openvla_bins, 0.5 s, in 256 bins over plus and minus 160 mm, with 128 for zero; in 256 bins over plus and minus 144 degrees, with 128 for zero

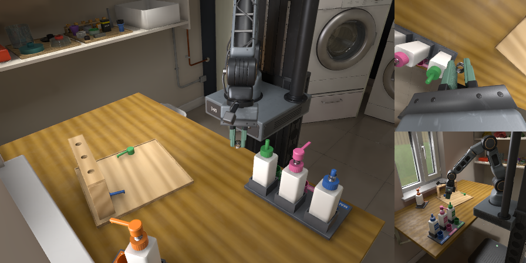R 113 26 765, 0 94 34, -98 -6 19, 17. Base. Camera 647, -5 -83 -55

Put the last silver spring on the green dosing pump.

185 111 123 127 122 125 41 128 128 128
